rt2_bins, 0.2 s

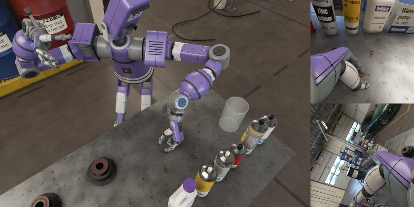R 401 -117 1401, 15 99 8, 98 -13 -18, 96, tips 15 -12 123, 21 106 124, 4 106 125, -13 107 122. L 507 270 973, 27 -57 -77, -66 -69 28, 13, tips 15 -27 125, 15 -66 126, 6 -43 74, -10 -40 66. Camera 984 292 1843, -64 -8 -77, -12 99 0

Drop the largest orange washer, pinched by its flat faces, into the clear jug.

0 128 128 128 128 128 128 0 128 128 128 128 128 128 128 128 128 128 128 128 114 135 128 130 128 125 211 128 128 128 128 128 128 128 128 128 128 128 128
